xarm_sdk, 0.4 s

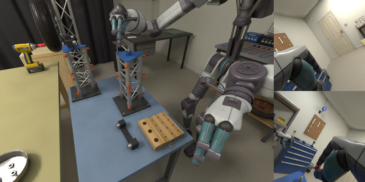R 651 -86 1111, 21 61 -77, 33 69 64, 1, tips 22 42 153, 25 71 155, 9 56 79. L 599 439 973, 50 28 -82, -71 -41 -57, 10, tips 21 -36 153, 23 -80 155, 8 -54 93. Base. Camera 797 528 1283, -29 -75 -60, -93 36 -1
right.set_servo_cartesian([651.0, -86.3, 1111.0, 140.2, -3.2, 157.2])
right.set_gripper_position(6)
right.move_thumb(22.1, 42.2, 152.9)
right.move_index(24.9, 71.5, 154.6)
right.move_middle(8.8, 55.5, 78.7)
left.set_servo_cartesian([599.3, 439.4, 973.1, -145.1, -0.1, -60.2])
left.set_gripper_position(74)
left.move_thumb(21.1, -36.1, 153.5)
left.move_index(23.4, -79.9, 154.7)
left.move_middle(8.4, -54.0, 92.6)
base.move(0.0, 0.0, 0.0)

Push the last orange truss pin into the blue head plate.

right.set_servo_cartesian([691.0, -174.9, 1088.0, 139.4, -20.1, 152.8])
right.set_gripper_position(0)
right.move_thumb(24.2, 50.4, 150.8)
right.move_index(26.0, 63.4, 151.9)
right.move_middle(8.8, 55.6, 78.6)
left.set_servo_cartesian([599.4, 439.4, 972.8, -145.2, -0.1, -60.1])
left.set_gripper_position(76)
left.move_thumb(21.3, -36.2, 153.5)
left.move_index(23.3, -79.8, 154.6)
left.move_middle(8.0, -54.3, 92.2)
base.move(-0.1, 0.0, 0.0)
